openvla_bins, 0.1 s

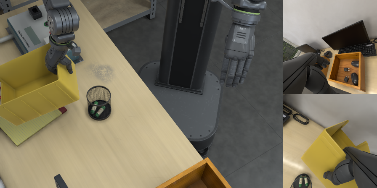R -220 -64 1361, 39 42 82, -86 48 16, 0, tips 12 33 104, 17 43 105, 4 43 105, -10 41 102, -23 39 91. L 204 -67 1085, -4 56 83, 22 -80 56, 81, tips 13 10 103, 18 -89 104, 3 -89 105, -11 -90 102, -24 -88 86. Camera 1358, 4 -57 -82

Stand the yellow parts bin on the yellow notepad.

122 130 144 125 115 127 0 128 128 128 128 128 128 128 128 128 128 128 128 128 128 128 128 128 128 128 128 128 255 128 128 128 128 128 128 128 128 128 128 128 128 128 128 128
